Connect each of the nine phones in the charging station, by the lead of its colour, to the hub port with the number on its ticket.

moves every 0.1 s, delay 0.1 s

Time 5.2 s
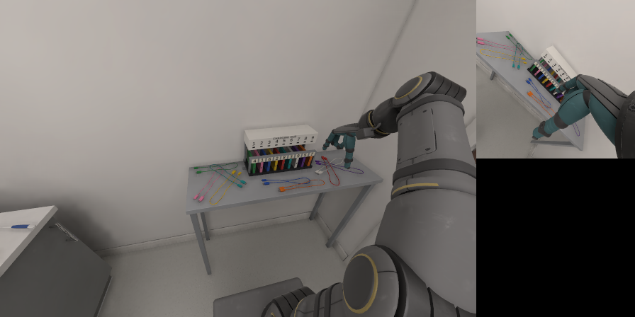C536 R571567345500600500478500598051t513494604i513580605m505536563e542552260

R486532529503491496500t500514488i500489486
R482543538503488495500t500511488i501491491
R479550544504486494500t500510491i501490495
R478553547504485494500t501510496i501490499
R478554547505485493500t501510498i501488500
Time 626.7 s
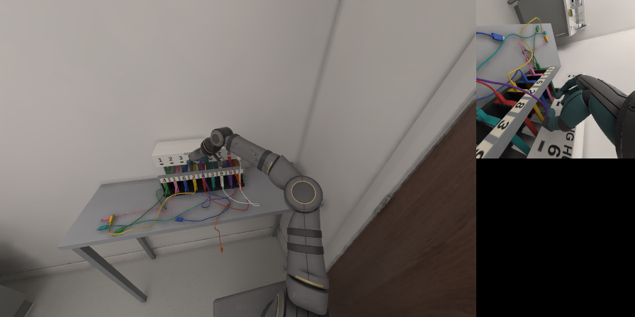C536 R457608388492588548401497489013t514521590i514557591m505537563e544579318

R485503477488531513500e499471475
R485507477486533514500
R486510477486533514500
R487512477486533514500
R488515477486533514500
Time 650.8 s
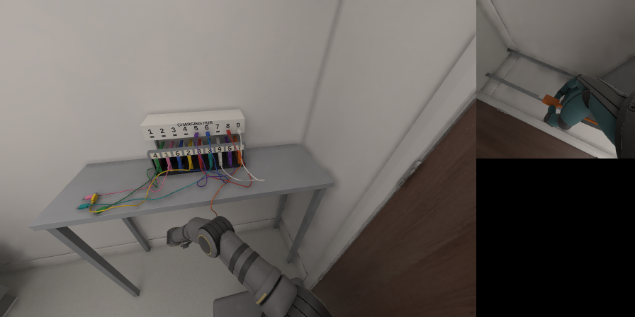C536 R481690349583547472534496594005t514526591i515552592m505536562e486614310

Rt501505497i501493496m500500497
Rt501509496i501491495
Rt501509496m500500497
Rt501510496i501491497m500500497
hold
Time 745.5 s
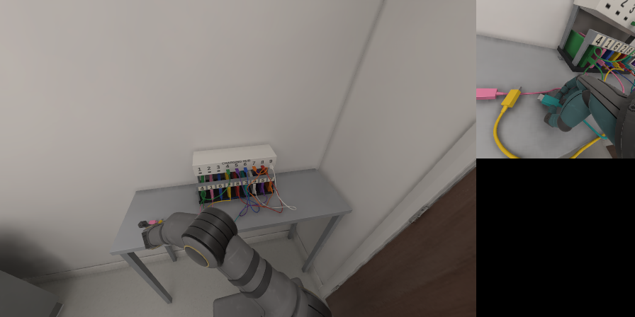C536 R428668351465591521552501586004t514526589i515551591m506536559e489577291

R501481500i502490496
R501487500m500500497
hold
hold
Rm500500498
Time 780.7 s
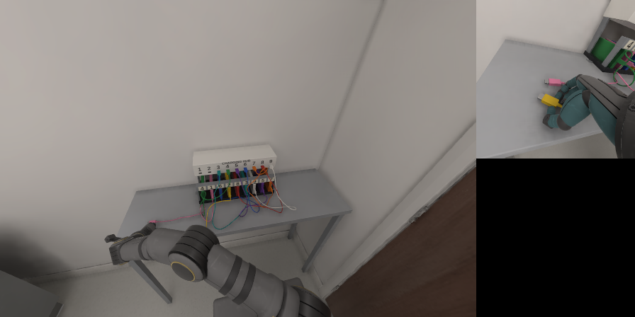C536 R400672342457588519541500591007t515525591i515553591m505537562e478593290

Rt499498500i499500500
Rt500502498i501497498m500500499
Rt500506496i501494496m500500497
Rt501510496i502491495
Rt500507498i501493497m500500497
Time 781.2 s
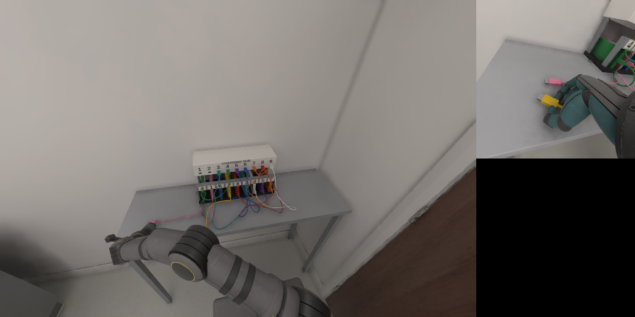C536 R400672342457588519541500591005t515526589i515551591m505537561e478593290

Rt500505499i501495498m500500497
Rt500503499i500496499
Rm500500497
R500496500
R500492500t501504499i501495498m500500497
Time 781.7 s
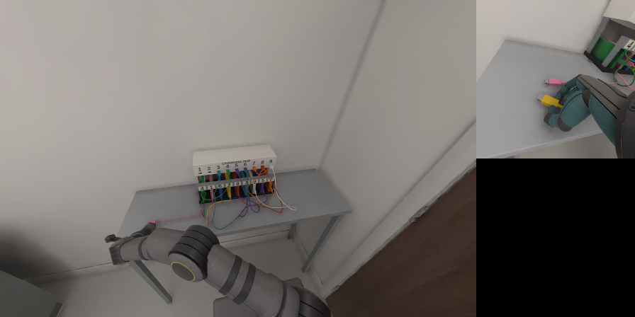C536 R400672342457588519541500591005t515526590i515551591m506537557e478593290

R500486500
R501482500
R501480500i501495498m500501498
R501480500
R501486500
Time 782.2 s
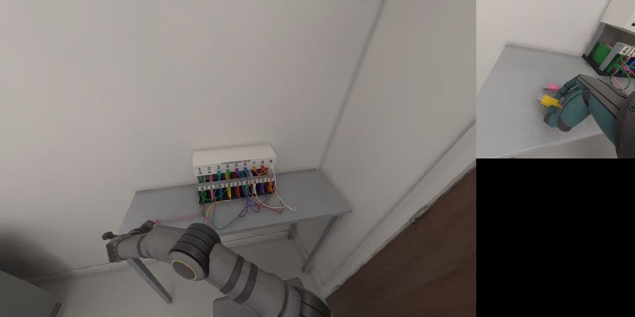C536 R400665342457588519541500591005t515526590i515550592m506537553e480589290

hold
hold
hold
R504495502500501500500t500506498i501494497
R509488504500503500500e506492503
R518477508501506500500i501493497e512483503
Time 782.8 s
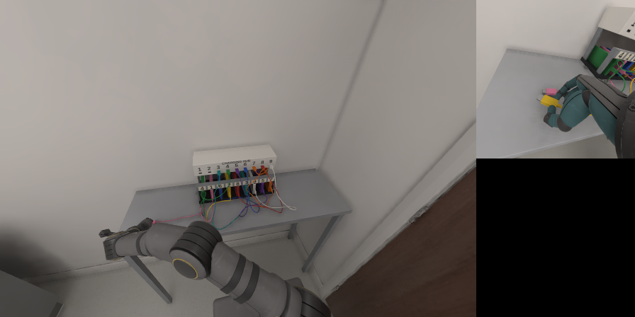C536 R401662342457588519541500591005t515526590i515550592m506538553e481587290

R526468511501509501500
R534462514501512501500
R538460514500515501500t501507498
R542463516500517501500t501508497i502492496
R544466516500518501500t501510496i502491495
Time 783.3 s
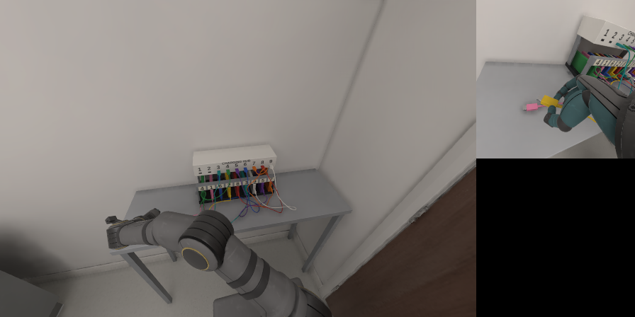C536 R413648347460587527556500583005t515526590i515550592m506538553e489575290

R545469516501519501500t501511495i502489493
R546470516501519501500t502512495i502488493
R546472516501519501500t502513494i503487492
R547474517501519501500t502514493i503486491
R547478519501520501500
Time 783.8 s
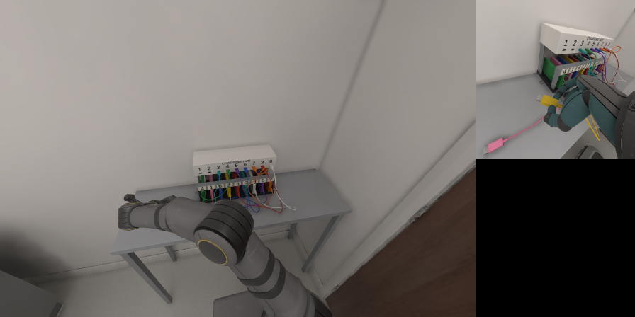C536 R433634354467586538577501564005t515526591i515550592m506538553e498567288

R548481521501520501500t501514493
R548487524501519501500t500510496i502490494
R549490526501519501500t500506497i502493496
R548495527501518501500
R545496529501517502500i501493496
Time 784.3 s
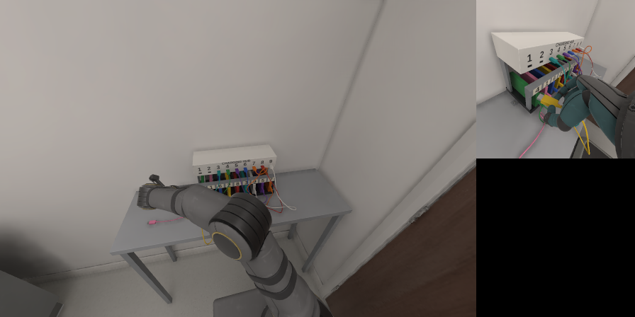C536 R454628364478585548592501539005t515526591i515550592m506538553e504564289

R537499531501515502500t500506498
R528501534500512501500
R518504534500509500500
R511505532500506500500
R506504526501504501500t501508497i502492496
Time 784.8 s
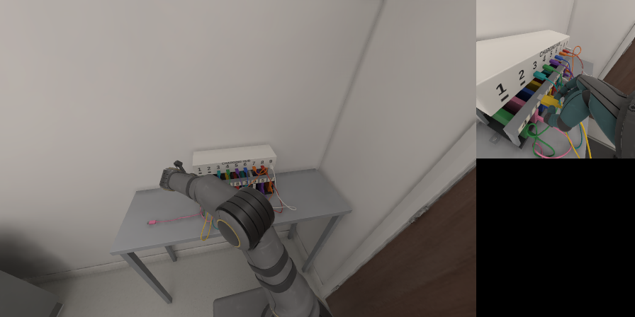C536 R468628378487585552598503520005t515526590i515550592m506538553e503567296

R504503519501503501500t500507497i501493496
R502501510t500507498
hold
hold
hold
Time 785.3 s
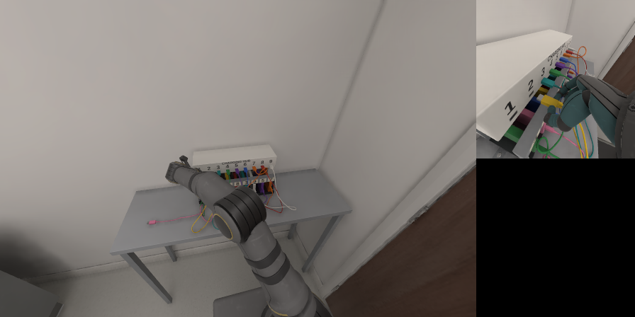C536 R469629385488584553599504517005t515526591i515550592m506538553e502570299

hold
hold
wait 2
R501500502
R500499503499500500500
R500499505
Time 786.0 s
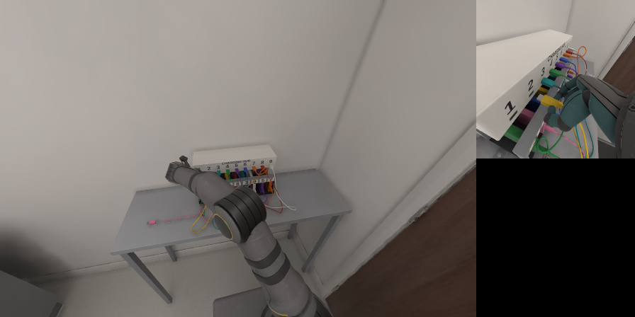C536 R469629385488584553598504517005t515526591i515550592m506538553e502570299

R500499505498500500500
R500500506498500500500
R500500506498500500500
R500500506
R501499505499500500500
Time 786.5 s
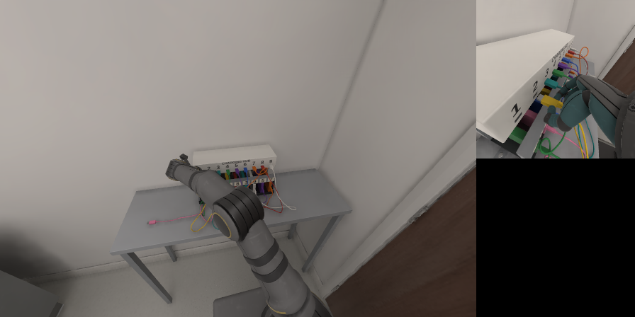C536 R468629387488585551599504517005t515526591i515550592m506538553e501573301

hold
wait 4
R500499500
R500499501500500501500
hold
R501500502499500502500
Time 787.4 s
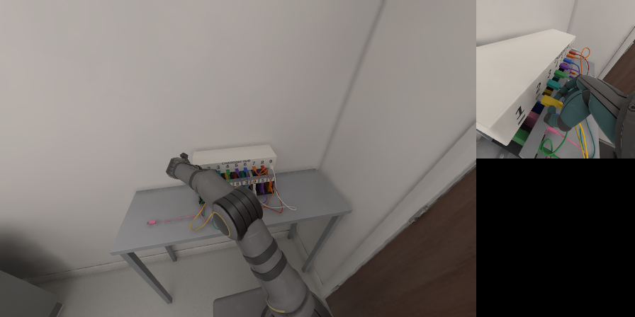C536 R468629388488586550598504517005t515526591i515550592m506538553e501573302

hold
R501499501
hold
hold
hold
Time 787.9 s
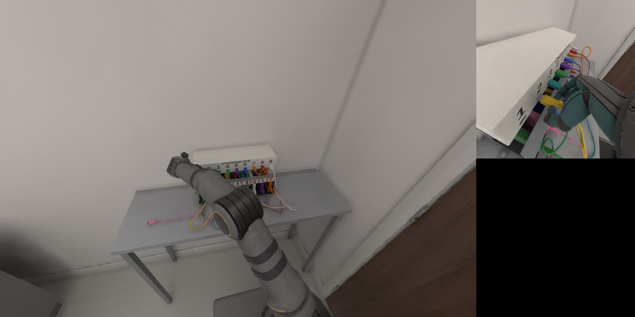C536 R468629388486586549598506517005t515526591i515550592m506538553e501573302

hold
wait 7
R501500500
hold
hold
hold
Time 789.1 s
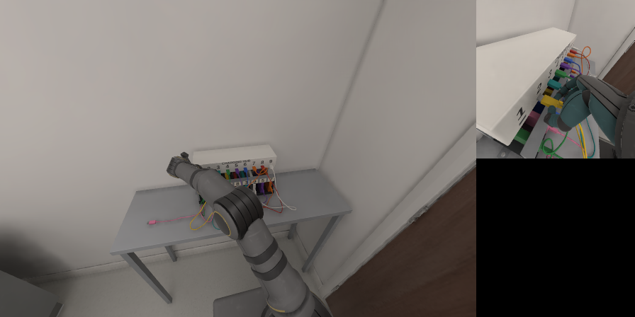C536 R468629388487586549598506517005t515526591i515550592m506538553e501573302

hold
R501500501
R501500502
R501500503
R501499503
Rt502507498
Rt502509497i502491495
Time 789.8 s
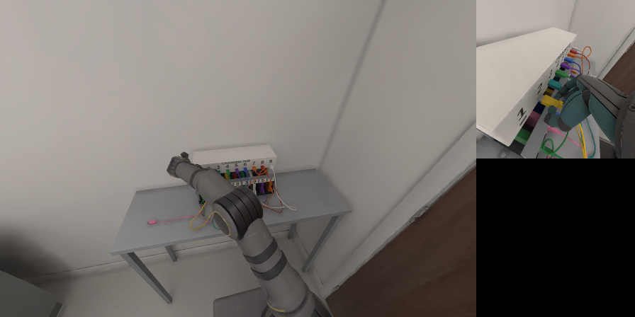C536 R468629389487586549598506517005t514526591i515550592m506538553e501573302

Rt502510496i502490494
Rt502511495i502489493
Rt503513494i503487492
Rt503514493i503486491
hold
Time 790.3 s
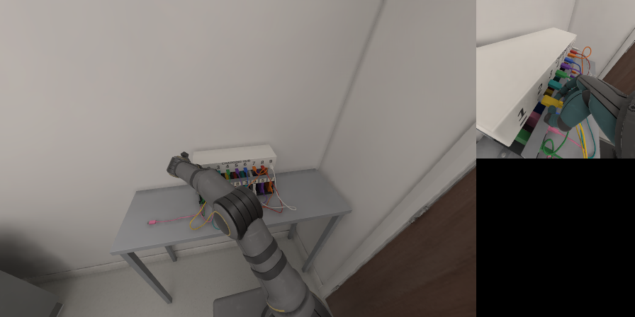C536 R468629389487586549598506517005t515526591i515550592m506538553e501573302

hold
R501500502t503521488i504481485
Rt504527482i506476479
R501500503t504528481i506475478
R501500504
R500500505500500499500
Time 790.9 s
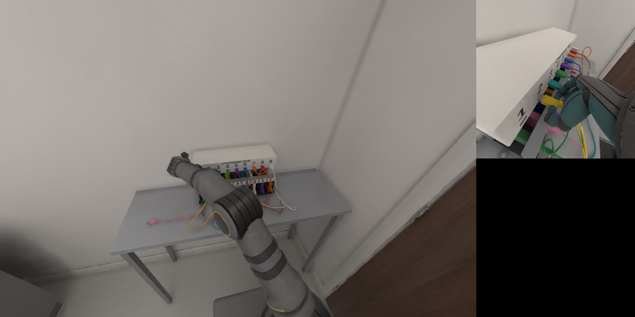C536 R468629389487586549598506517005t514527591i515550592m506538553e501574303

R500500506i507474477
R499499506
R499499507501500499500
R499499508
R498500509
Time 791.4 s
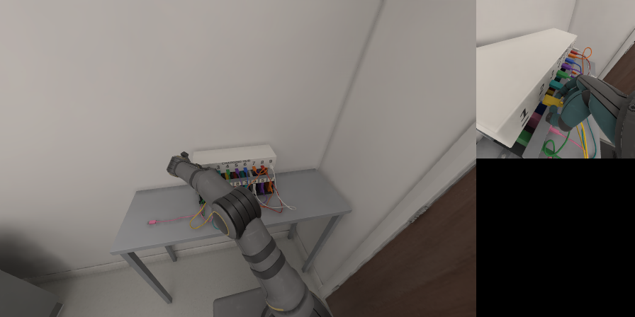C536 R468629390488586549599504517003t513528590i515550592m506538553e500575304

R498499509
R497500510500500499500i507474478
R497500510
R497500510501499499500
hold
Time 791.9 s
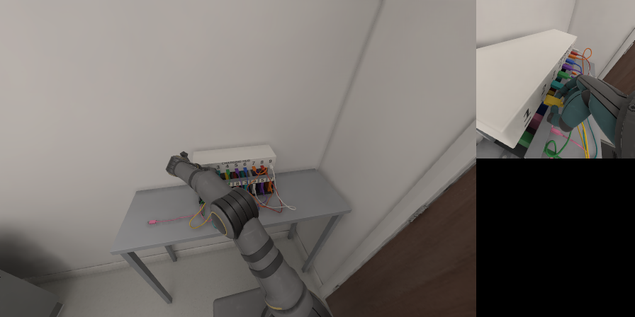C536 R467629391489586549599503516002t511529589i515551592m506538553e499577305

hold
hold
hold
hold
hold
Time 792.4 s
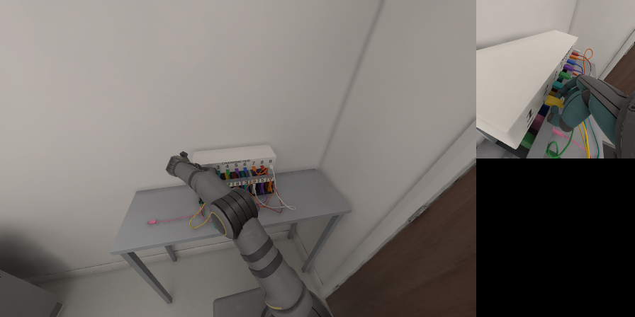C536 R467629392489586550599503517002t511529589i515551592m506538553e499577305

R498500507
R498500508
hold
R497500509
R497500509
R497500509
hold
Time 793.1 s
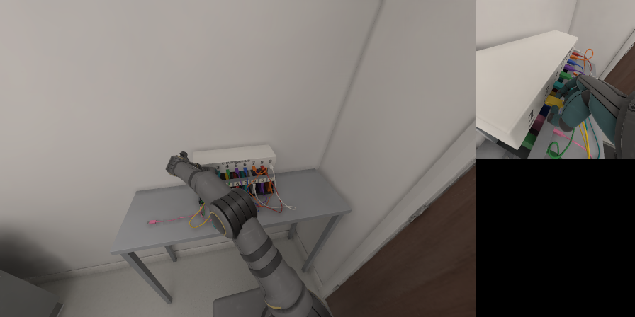C536 R467629392489586550599503516002t511529589i515551592m506538553e498578306

hold
hold
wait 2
R498500508
hold
hold
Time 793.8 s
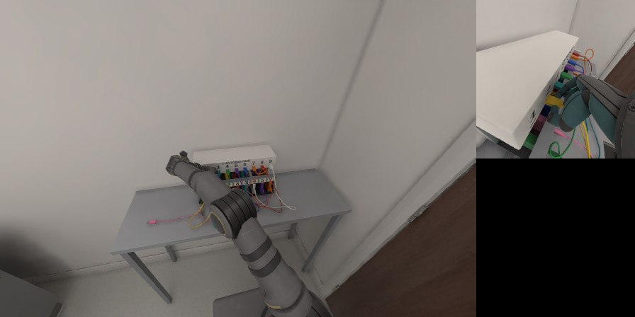C536 R466629393489586550599503516002t511529589i515551592m506538553e498578306

R498501508
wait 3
R498500506t504514492i503484491
R499500505500500500500t501500500i500499500
R500500502t500499500i500501500
R501501500t501498500
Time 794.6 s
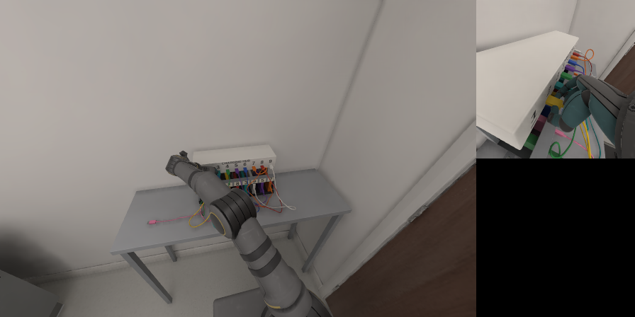C536 R466629393489586550599503516004t510528589i515552592m506538553e498578306

R501500498t501498500i500501500
R501499498t500497500i500502500
R501495496t501494500i499505499m500499504
R501491494t502495501i499505499m500500505
R501483489500499500500i499503499m500500505e508488493
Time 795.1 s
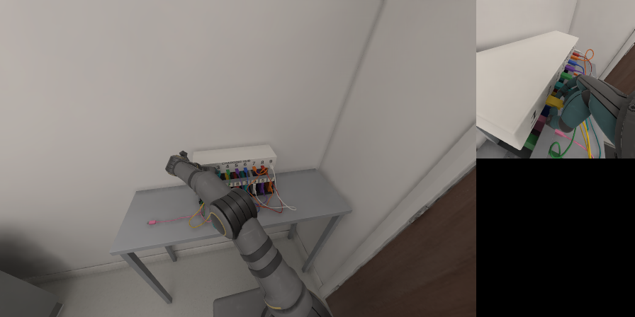C536 R467628391489586550599503516010t511523589i514556592m506537554e499577304

R499476484500497500500t502499501i500501500m500500505
R492470476500492500500i500499500m500499504
R482468470500486499500m500499504
R470475468500479499500
R461485470499474498500
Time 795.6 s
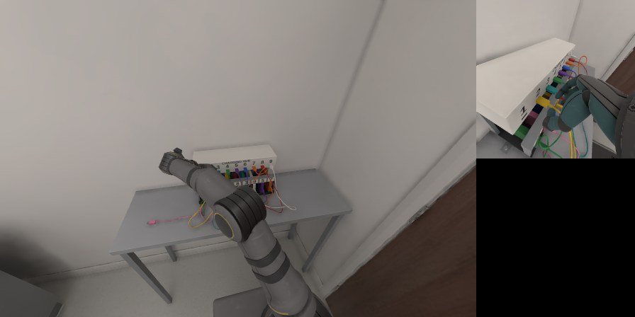C536 R463617382484586549596502528013t514521590i514557591m506536561e503567296

R455496474499470499500
R452503476499467499500
R452508478500466499500
R453512478500466499500
R456519481500467499500
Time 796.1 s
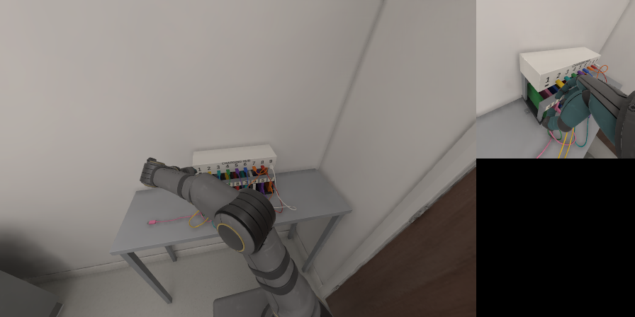C536 R442617370466587536573500568013t514521590i514557591m506536562e505564291

R458526482500467500500
R462534484500467500500
R464539484500467501500
R466543486500468501500
R467547488499469501500
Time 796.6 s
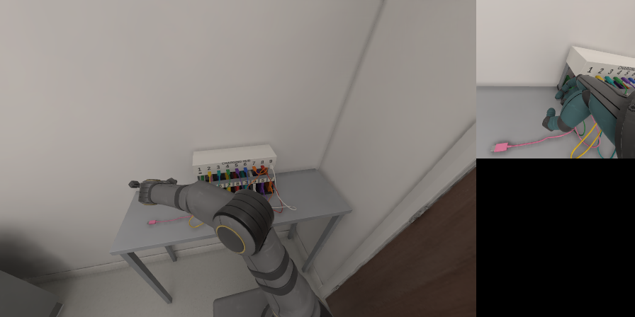C536 R423630361453587516531499595013t514521590i514557591m506536562e503565292

R472552491499472501500
R477554494500476501500e486522519
R485548496500482501500e486520515
R491537499500488501500
R497521500500493501500
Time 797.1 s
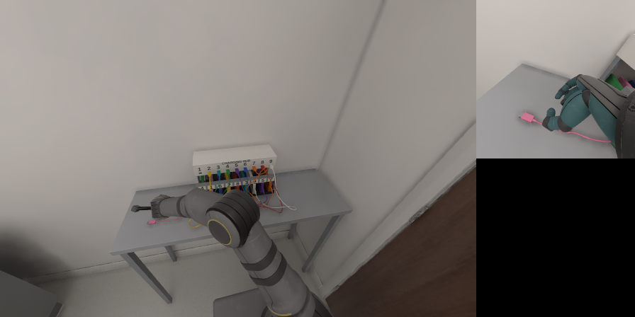C536 R412652357450587497494500600013t514521590i514557591m506536562e497574299

hold
hold
R501499501
hold
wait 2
R497504500
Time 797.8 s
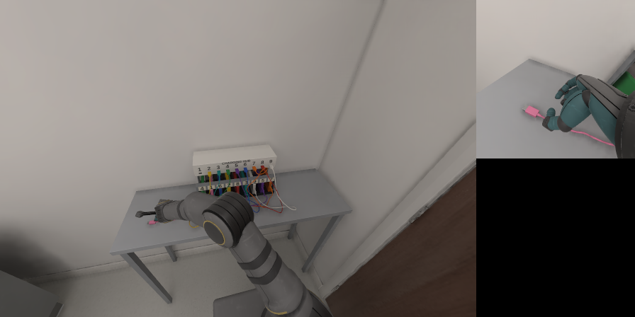C536 R411656357450586495490500599013t514521590i514557591m506536562e496575299

R493509500499501501500
R488517499
R485520498499501502500
R484522498
R485521498500500502500
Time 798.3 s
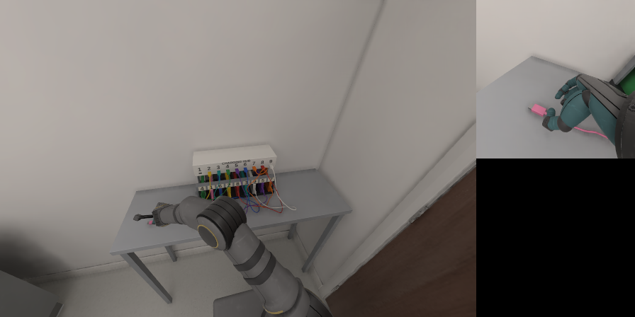C536 R406663356449586495491501600013t514521590i514557591m506536562e491581299

R490519499
R495517499
R499513500
R501510501
R501507501
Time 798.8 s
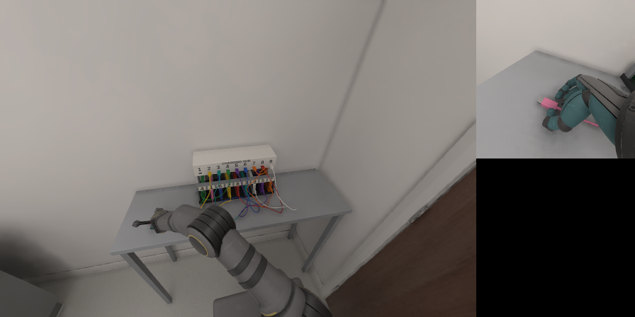C536 R403670356448585495491500600013t514521590i514557591m506536562e486586299

R501505500
R501503500
hold
hold
R501501500502502500500t500503500i500498500
R501501500503503501500t500505500i500495500
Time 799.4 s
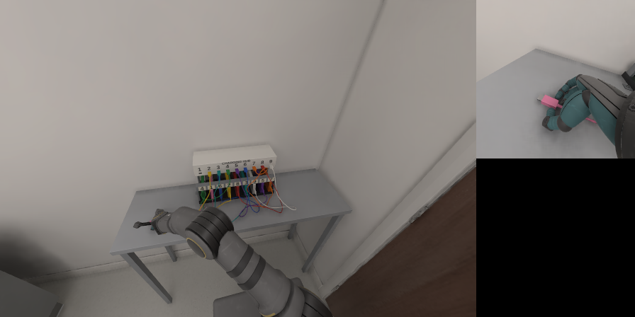C536 R403672356448585495490500600013t514521590i514557591m506536562e485587298

R501501500504503501500
Ri501495500
Ri501495500
Ri501495500
R501497501t499500500i500499499
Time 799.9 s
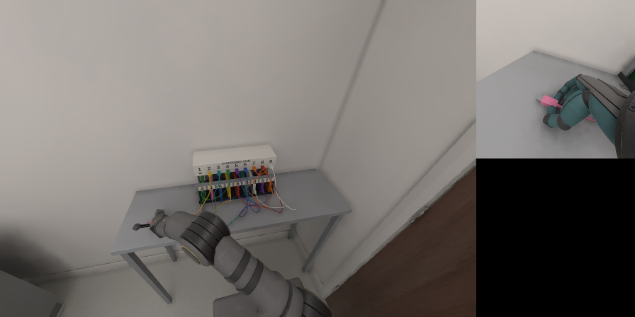C536 R403672356447585499493497600006t515525590i515551592m506536562e484587295

R501493501t500504498i501496497m500500498
R501486501t500508496i501492495m500500497
R503481501t501506497i501495497
R503479501t500504499i500495499m500500497
R504481501m500500497
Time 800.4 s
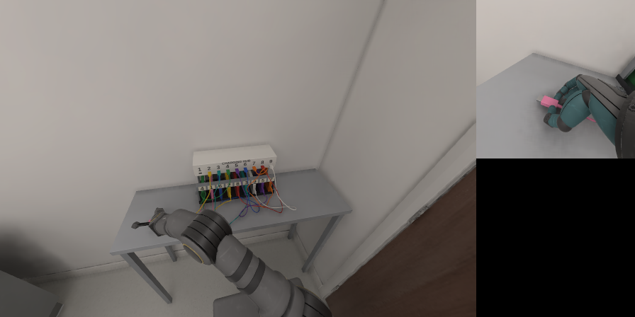C536 R403667356447585500494496600005t515526590i515550591m506536559e486583295

R502486501
R502493500m500500497
hold
hold
Rt501504498m500500498
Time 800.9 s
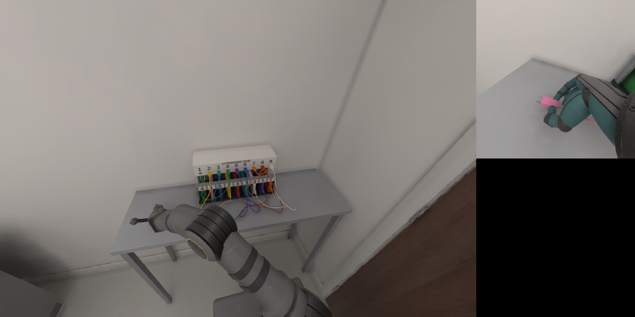C536 R404663356447585500494496600005t515526590i515550592m506537555e488581295

R502499501t501505498i501495497
R505495501500502500500i501494497m500501498
R510489501500505500500t500507498i501493497
R518480502500510500500
R525472503500514500500
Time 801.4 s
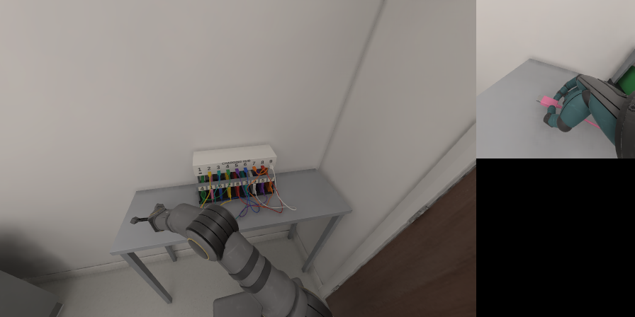C536 R407660356447585502499496600005t515526590i515550592m506537553e489578294

R531467504500518500500t501507497
R534466504500520500500t501508496i502492495
R535468505500523500500t501510496i502490495
R534470506500525500500t501511495i502489494
R533472507500527500500t501513494i502488493
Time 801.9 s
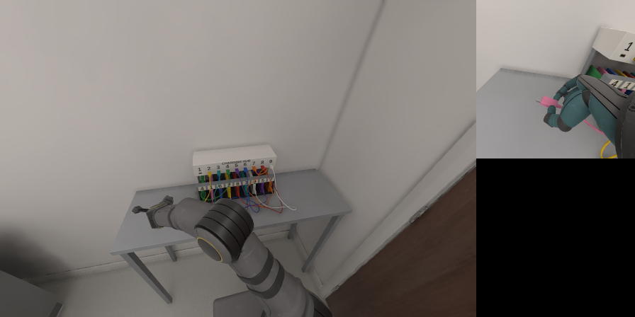C536 R421646359450584519529496595005t515526591i515550592m506537553e496569289

R533473507499528500500t502514493i503487492
R532474507499528500500i503486492
R532475508500529500500
R532478509500529500500
R532480512500529501500
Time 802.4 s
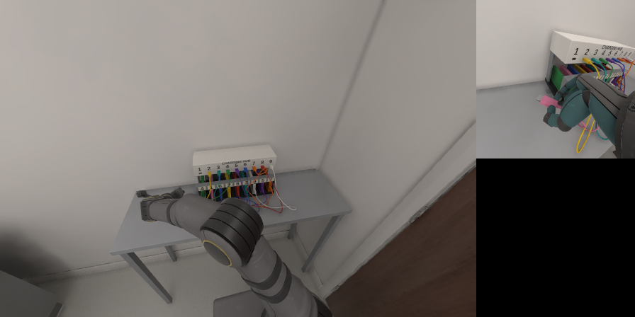C536 R435635363462584538567497575005t516526591i515550592m506537553e499566287

R533484514500529501500
R533487516501529502500t501513494i503488493
R532489516501529502500t500509496i502492495
R531489518501528502500t500507497i501493496
R528492520500525501500
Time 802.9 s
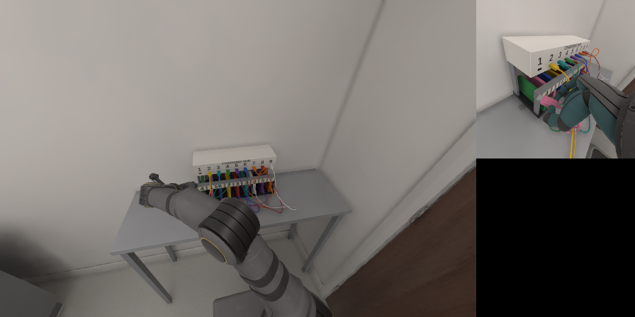C536 R450629370479583552592499539005t516526591i515550592m506537553e497568290

R524495524500522501500
R518499526500517501500
R513501527501512501500
R509502522501508501500t500508497
R506501517501505501500t500507497
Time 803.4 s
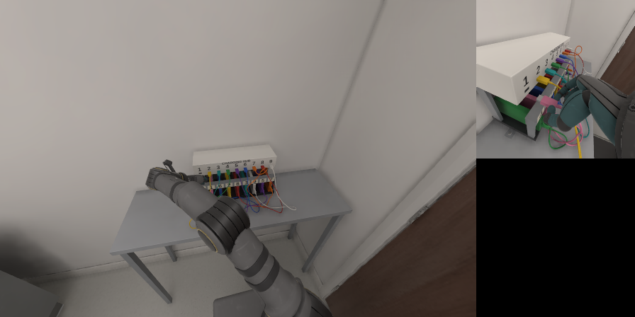C536 R458628380491583556599500515005t515526591i515550592m506537553e493576297

hold
hold
R501500501
hold
hold
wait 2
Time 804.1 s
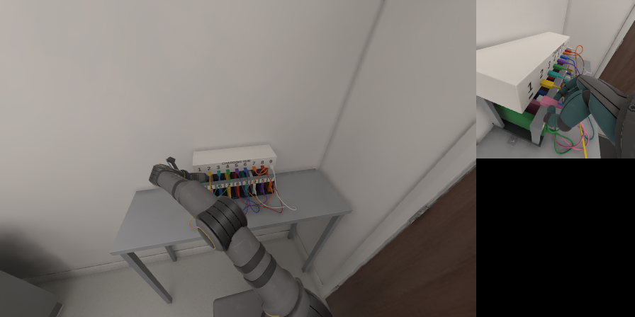C536 R458628383492582556599501513005t515526591i515550592m506537553e493578298

R501499501499500500500
R501499503499499499500
R501499505498498499500
R501500506
R500500506498498499500
R500499506499498499500
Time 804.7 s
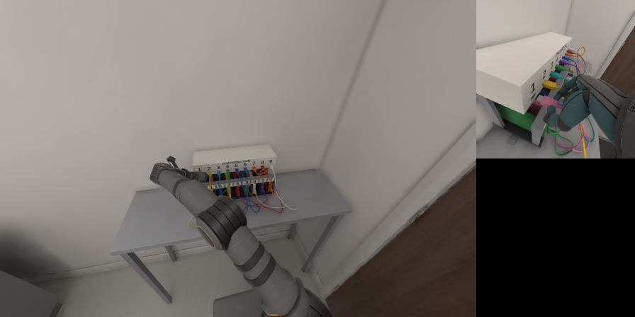C536 R458628384492584554599500515005t515526591i515550592m506537553e493579300

R500499505499498499500
R501499504
R501500503
hold
hold
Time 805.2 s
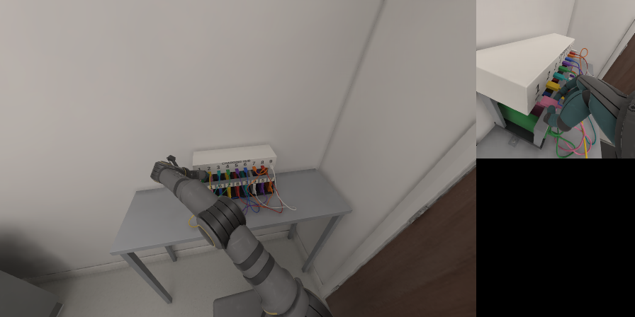C536 R458629386492584553599499516005t515526591i515550592m506537553e492580301

R501499501
hold
hold
hold
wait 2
R501499500500500499500
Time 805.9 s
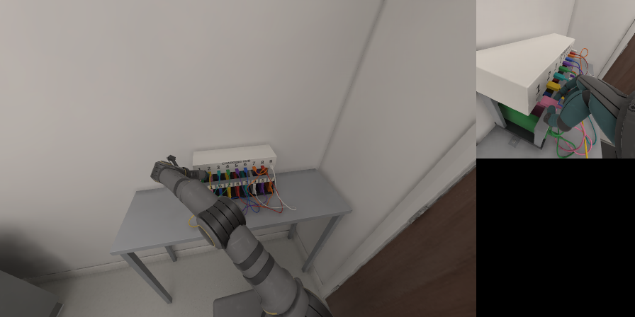C536 R458628386492584553599499516005t515526591i515550592m506537553e492580301

R500499500
R500500500500500498500
R500500500500500498500
R500500501500500498500
hold
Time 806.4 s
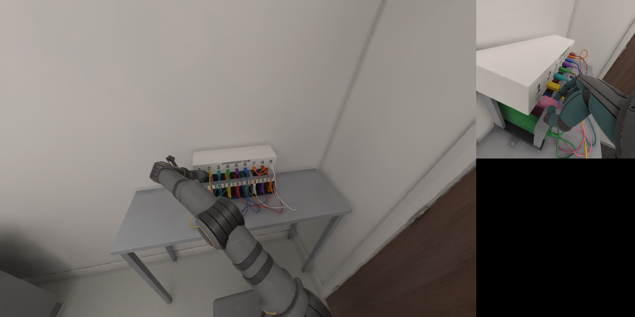C536 R458628386494584553599496516005t515526591i515550592m506537553e491582301

R500500503
hold
R501500503
Rt501508496i502492495
Rt501510496i502490494
